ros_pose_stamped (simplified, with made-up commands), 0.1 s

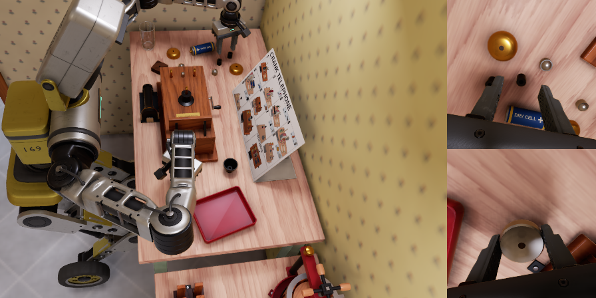R 325 -130 772, -1 0 -100, -78 63 1, 52. L 540 372 843, 0 0 -100, -95 -30 0, 47. Base. Camera 253 -725 1844, 17 54 -83, 98 -16 10
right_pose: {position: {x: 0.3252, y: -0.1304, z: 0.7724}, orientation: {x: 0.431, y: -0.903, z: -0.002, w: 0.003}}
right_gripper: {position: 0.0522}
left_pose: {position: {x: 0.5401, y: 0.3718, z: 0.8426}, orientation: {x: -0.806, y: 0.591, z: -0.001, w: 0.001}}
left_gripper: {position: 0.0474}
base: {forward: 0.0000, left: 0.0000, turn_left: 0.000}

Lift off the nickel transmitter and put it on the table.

right_pose: {position: {x: 0.3254, y: -0.1303, z: 0.7688}, orientation: {x: 0.428, y: -0.904, z: -0.002, w: 0.002}}
right_gripper: {position: 0.0422}
left_pose: {position: {x: 0.5400, y: 0.3718, z: 0.8423}, orientation: {x: -0.806, y: 0.592, z: -0.001, w: 0.001}}
